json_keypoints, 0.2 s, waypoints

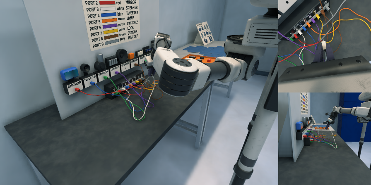R 658 15 154, 42 -21 -89, -45 -89 0, 12. Base. Camera 159 731 497, 57 -68 -47, -78 -62 -4
{"arm": {"points": [607.8, 40.0, 260.8, 664.8, 29.5, 154.5, 650.5, 1.0, 154.4]}, "base": [0.0, 0.0, 0.000]}

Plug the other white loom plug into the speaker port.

{"arm": {"points": [693.8, 25.3, 283.4, 750.4, 33.7, 177.5, 749.7, 13.7, 177.4]}}
